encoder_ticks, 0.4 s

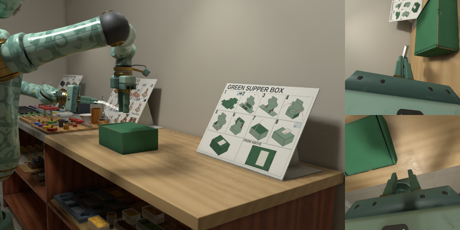R joints 121 33 -109 102 134 -95 94, 494 -141 177, -1 0 -100, -1 -100 0, 30. L joints 58 71 -75 135 -19 -33 12, 502 167 181, 81 -57 -13, -10 8 -99, 0. Torso joints 267. Base. Camera -57 -1313 327, 54 83 -13, 84 -54 0
3421,2419,808,3207,3576,966,3119,30,2710,2857,1195,3581,1835,1674,2183,0,267,0,0,2048

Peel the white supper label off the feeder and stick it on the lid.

3355,2264,838,2907,3604,923,2994,30,2699,2531,1177,3541,2040,1211,2137,0,267,0,0,2048
